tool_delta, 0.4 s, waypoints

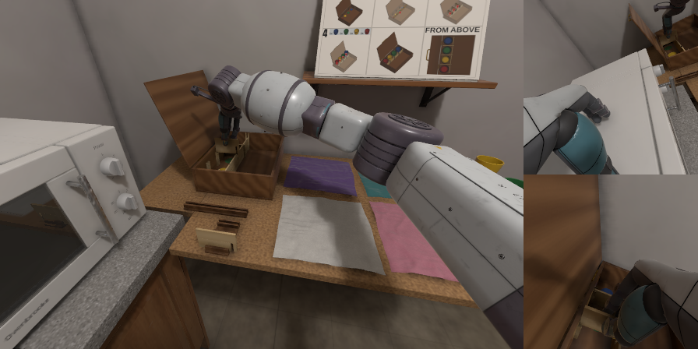R -134 307 758, -21 98 5, 24 0 97, 0, tips 21 47 153, 30 66 155, 6 68 154. L -487 116 153, 0 100 0, 20 0 -98, 119, tips 21 14 152, 30 -130 154, 6 -130 154. Base. Head -12 31. Camera 1329, 0 52 85, 100 0 0

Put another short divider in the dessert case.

R497500510500500500499t502515494i499489496m500496498 L500500500 B500500500 E500500
